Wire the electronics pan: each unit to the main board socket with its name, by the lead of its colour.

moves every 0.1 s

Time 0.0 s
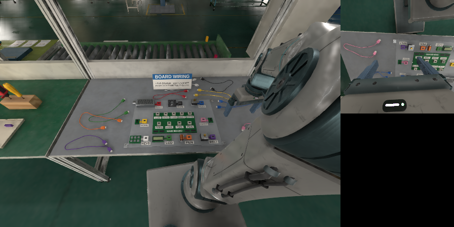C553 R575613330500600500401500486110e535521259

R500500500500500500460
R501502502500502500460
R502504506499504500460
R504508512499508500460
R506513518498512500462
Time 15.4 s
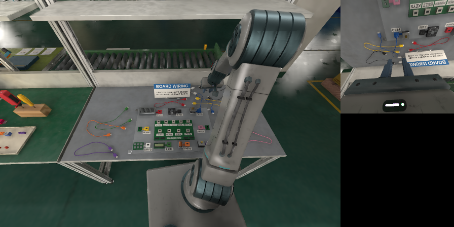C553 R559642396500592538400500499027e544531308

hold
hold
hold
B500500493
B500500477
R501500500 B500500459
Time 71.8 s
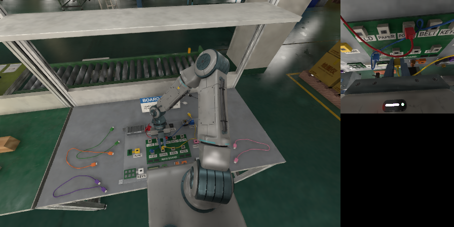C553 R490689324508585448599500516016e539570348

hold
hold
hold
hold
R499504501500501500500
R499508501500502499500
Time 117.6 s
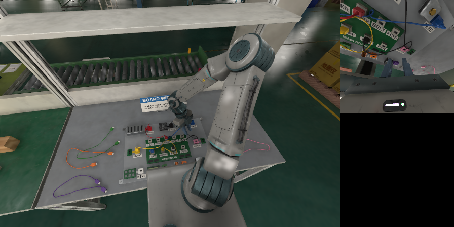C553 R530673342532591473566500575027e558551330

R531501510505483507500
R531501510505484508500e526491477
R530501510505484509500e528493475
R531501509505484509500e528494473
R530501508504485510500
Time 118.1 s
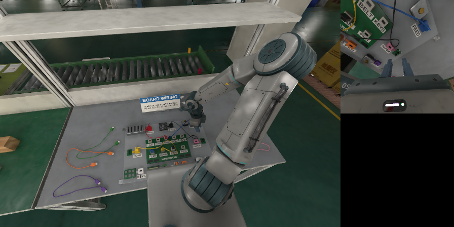C553 R547674347523597491539499592027e572546317

R531501506503485510500
R532501503503485511500
R531501500503485512500
R531501497502485512500
R531501495501485512500
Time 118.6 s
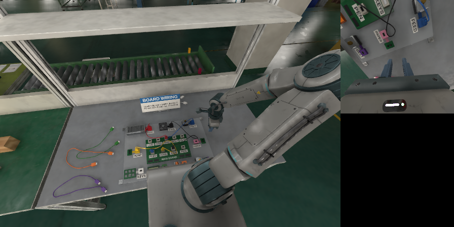C553 R564674348503600500512500599027e590548299

R530502492500485512500
R529501489500486512500
R528501485499486513500
R527501482498486513500
R525502481498486513500
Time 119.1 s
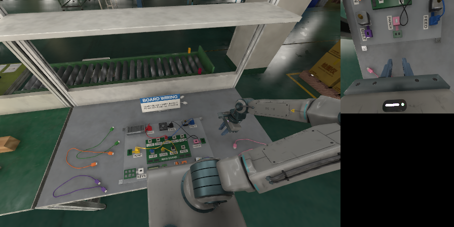C553 R580675341480598497485500599027e610562276

R524502480497486513500
R524501479496486513500
R524501479495486513500
R524502479495487512500
R524504479494487512500
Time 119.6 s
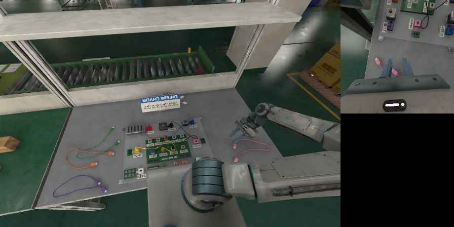C553 R594676329459590483460500592027e620578263

R523507479493487512500
R522510481493487512500
R520515482492487512500
R518519484491488511500
R513523489490488511500
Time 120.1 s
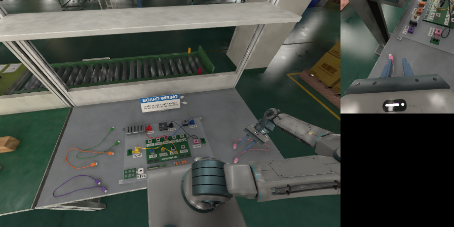C553 R604681320447576462441499581027e625594267

R508525494490488510500
R503522498491488509500
R501515499491490508500
R500509500493492506500
R500506500495494504500
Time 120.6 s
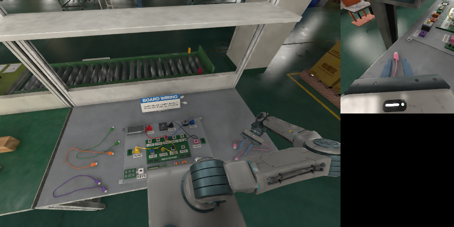C553 R607692317445556438425500567027e626609281

R500503500497497503500
R500501500
R499501500500499500500
hold
hold
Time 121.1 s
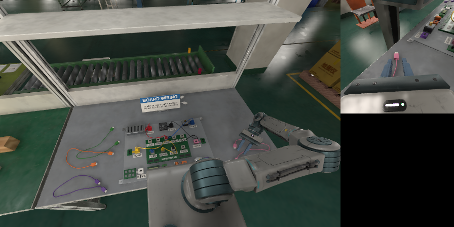C553 R607693317446553435423500564027e626611284

hold
R498501496
R495503492
R492505488
R491507487499501500500
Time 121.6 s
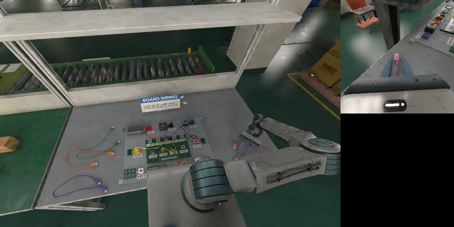C553 R606694315446553435423500564027e627611282

R490509487
R491511488
R494510491
R496508495e501507495
R498505498
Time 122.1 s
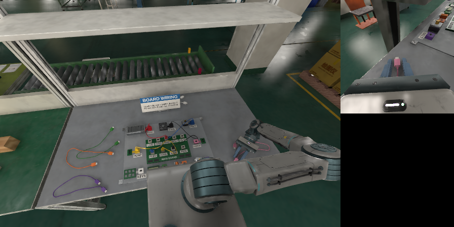C553 R601699309445553435424500564027e627614278

R499503499
hold
hold
R500500500500500500473
hold
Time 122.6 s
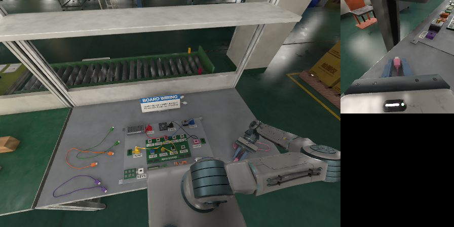C553 R601701308445553435424500564016e627614278

hold
hold
hold
hold
hold
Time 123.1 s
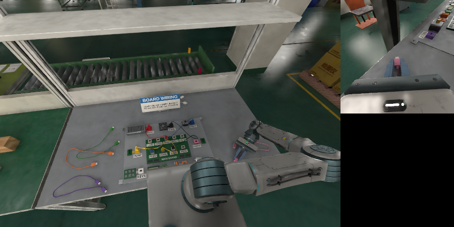C553 R601701308445553435424500564016e627614278

R500495500
R500489500501501500500
R500482500502504498500
R500478500503507497500
R499476501505510496500
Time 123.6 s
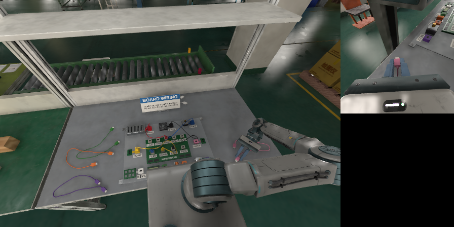C553 R601695308444555438426501567016e627608273

R497476503506512494500
R496477504506514493500
R494478507506515492500
R492479509506515492500
R491481511506515492500
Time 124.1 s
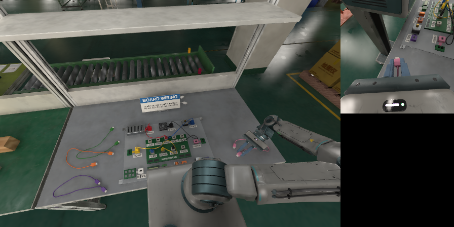C553 R598681311439570462447501585016e625592260

R489483514505515491500
R488486516505515491500
R487489517504516490500
R486492517503516490500
R486494518503515490500
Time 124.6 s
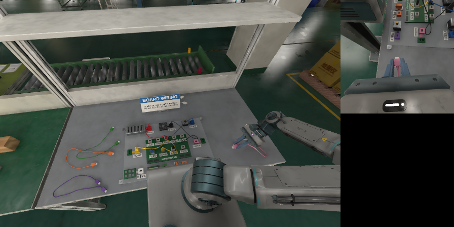C553 R592674320446583485474501597016e620579254

R485496519503515490500
R485498519502515490500
R485499519501515490500
R485499519500515490500
R485499519500515490500
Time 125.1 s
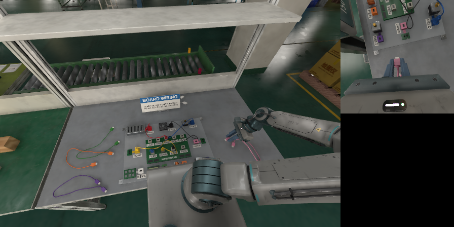C553 R584673331461592501503501600016e613566260

R485499518500515489500
R484499518499515489500
R483499517498515490500
R482499515497515490500
R481499514497515490500
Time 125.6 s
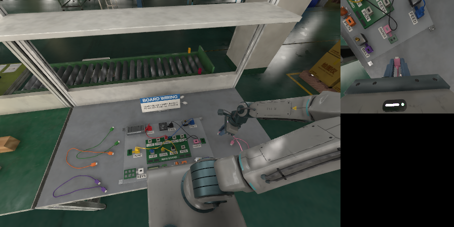C553 R575672340481598506531500595016e599549279

R480499512496515490500
R479499510495515490500
R478499507495516490500
R477498503495516491500
R477498500494515491500
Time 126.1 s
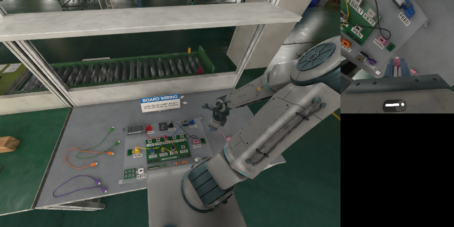C553 R563672345500600500557500582016e577539299

R477499496493515491500
R477501494493515492500
R478503492493515492500
R479505492492515493500
R480510493492515494500
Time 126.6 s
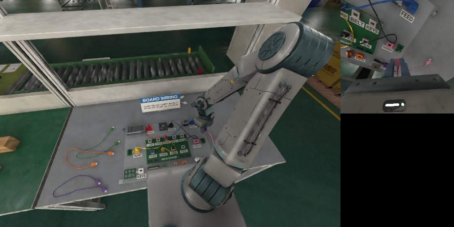C553 R550673342513598485578500563016e564539312

R483515494491515494500
R487518495491515494500
R491521497491515495500
R495523498491515496500
R497523499491515496500
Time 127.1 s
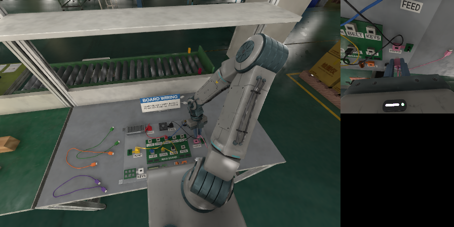C553 R544682340515593466591500541016e562552329

R498519499491514496500
R499515500492513497500
R500510500494510499500
R501505500495507499500
R500502500497504499500
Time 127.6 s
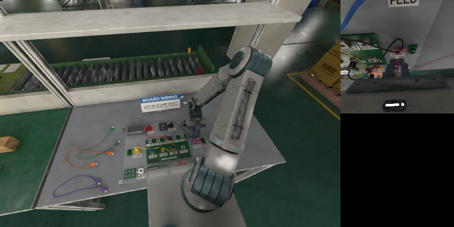C553 R543691340509585449599500517016e564563338

R500501500499502500500
hold
hold
hold
R500503502498500500500
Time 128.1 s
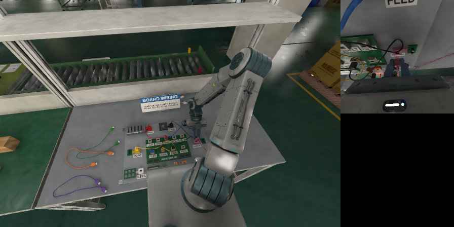C553 R543691340508585448599500515016e565563338

R502506503496501499500
R502507503
R500506501499500500500
R500505500
R500504500
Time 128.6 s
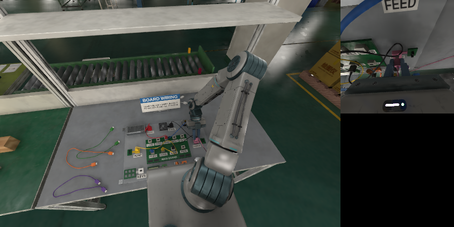C553 R544694341508583444599500514016e566568341

R500505500
R500506500
R500510500501500500500
R500514500502500500500
R500514500503500501500
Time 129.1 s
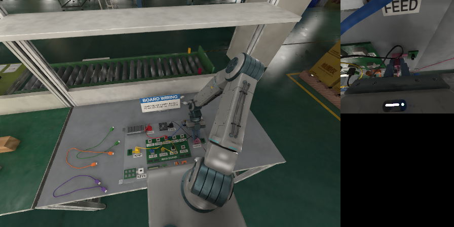C553 R544697341509582444599499515016e565570343

R500513500
hold
hold
R500506500502500500500
R500500500501500500500
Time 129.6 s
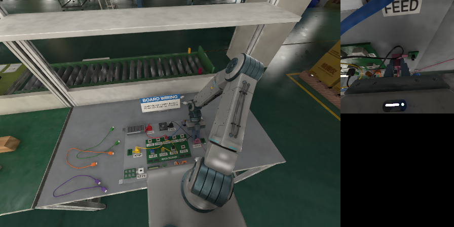C553 R544697341509582444599500515016e565571343

R500499500
R500499500500500500500
hold
hold
R500499500500500500511
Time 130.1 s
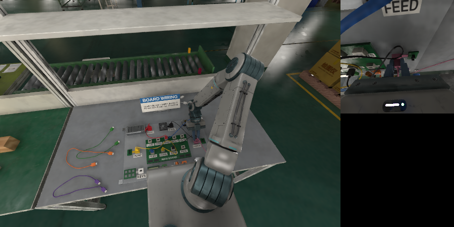C553 R544697340508583444599500515016e565570342

hold
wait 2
R500500501
R500496503
R499491506
R499484508502500500500
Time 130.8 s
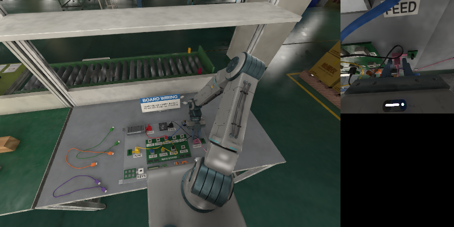C553 R544695342508583444599500515027e565569342

R499478509504500501500
R498469509506500501500
R500463507509500501500
R507461503510500502500
R516462497510500502500
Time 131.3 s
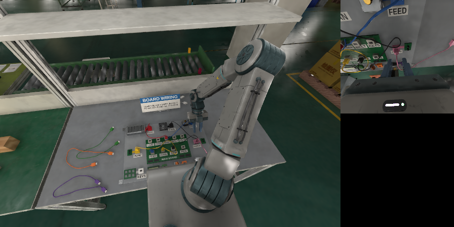C553 R545678346507590456599500515027e565552328

R528471493511500502500
R537481489511500502500
R542488487510500502500
R544493487510501502500
R544496487510500502500
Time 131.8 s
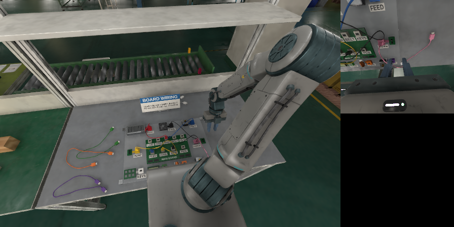C553 R564667340503597476599500514027e569538305

R544497486511500501500
R544497486511500501500
R543497486510500502500
R539497488509500502500
R533498490508500501500
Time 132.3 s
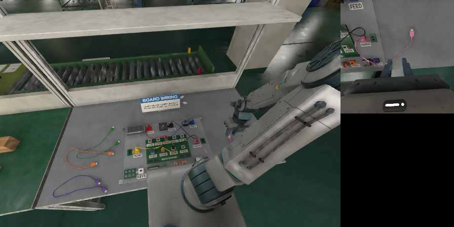C553 R586666333501600493599500515027e576534287

R523498493505500500500
R515499496502500500500
R508500498501500500500
R503500499
hold
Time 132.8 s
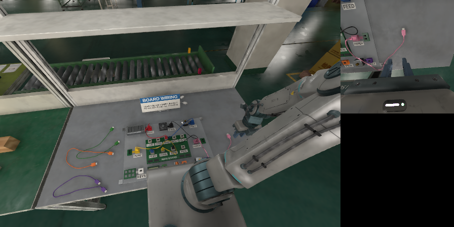C553 R596665330500600500599500515027e578534282

hold
hold
hold
R501505501502500500500
R503510503506500501500e513506494
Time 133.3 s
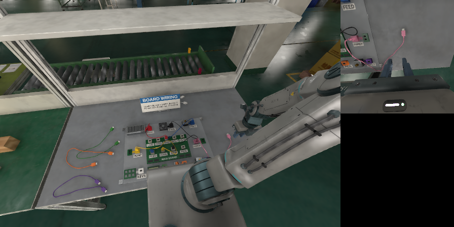C553 R596666331500600503599499515027e579534282

R504515504510500502500e521510489
R505518505513499502500e524513487
R505520506516499503500e527516485
R504520507518499503500e530520482
R505520506518499503500e532524479
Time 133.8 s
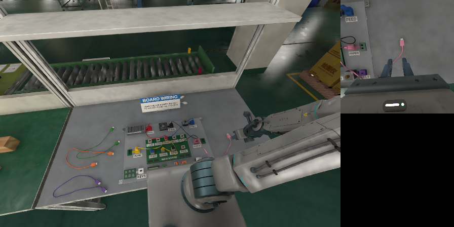C553 R599677334495595530599500516027e592542275

R505520506518499503500
R505520506518500503500
R504520506519499504500
R505520506519499504500
R506519506518500503500
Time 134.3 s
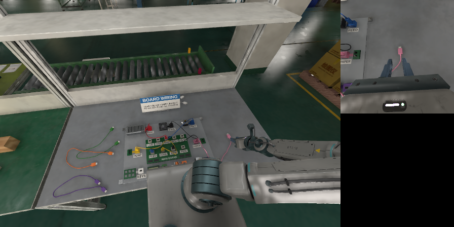C553 R601687336489581557598500518027e612564257

R504516506517499503500
R502513504516499503500
R503508502513500502500
R501505502509500502500
R501502502505500501500
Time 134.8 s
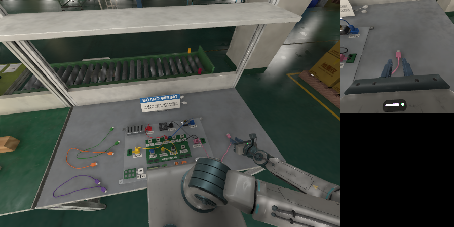C553 R603693338485562577598500518027e619594231

R501501500
hold
hold
hold
R499501504
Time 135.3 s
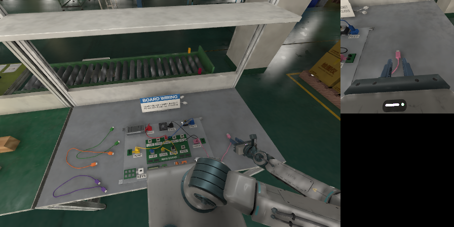C553 R603694338486562577598500519027e619597229

R499503509
R499506514e507502519
R498508516e508503523
R498509515501501500500e508501527
R498510514e507502526
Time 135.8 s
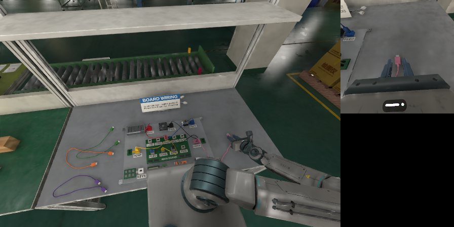C553 R602697346486561578598500518027e622597240

R499510510e506503518
R499508506e504504512
R499506502e502503506
R500503501e501501502
Re500500501
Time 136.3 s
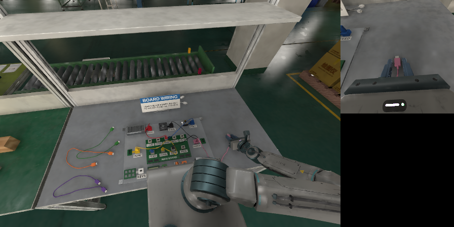C553 R602701349486561578598500518027e624599246

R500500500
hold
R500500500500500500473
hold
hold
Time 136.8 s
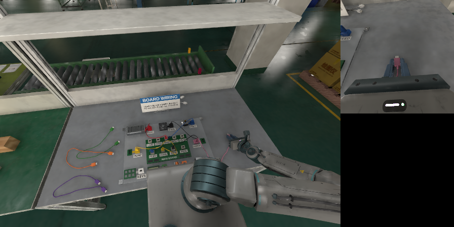C553 R602701349486561578598500518016e624599246

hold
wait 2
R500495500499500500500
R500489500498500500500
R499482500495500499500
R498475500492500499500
